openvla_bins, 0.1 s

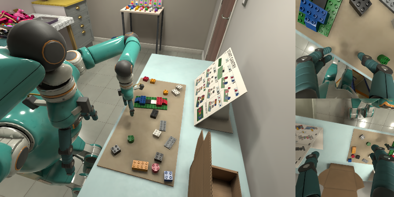R -163 98 389, -2 74 67, 3 -67 74, 126, tips 0 -75 146, 12 74 147, -12 74 147. L -93 48 808, 2 73 69, 34 64 -69, 65, tips 0 42 145, 12 -40 146, -12 -40 147. Base. Camera 1454, 2 -74 -67

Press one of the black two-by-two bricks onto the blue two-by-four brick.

128 128 128 128 128 128 255 128 128 128 128 128 128 128 128 128 123 141 115 128 122 124 132 128 128 128 128 128 128 128 128 128 128 128 128
